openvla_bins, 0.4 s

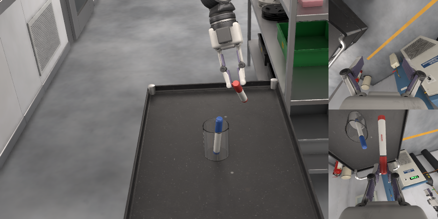R 173 -71 1105, 21 98 2, 94 -20 -27, 19. L 509 119 567, 9 85 52, 66 34 -67, 96. Camera 1613, -8 -85 -51

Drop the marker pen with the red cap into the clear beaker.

102 114 129 75 111 125 2 128 128 128 128 128 128 255
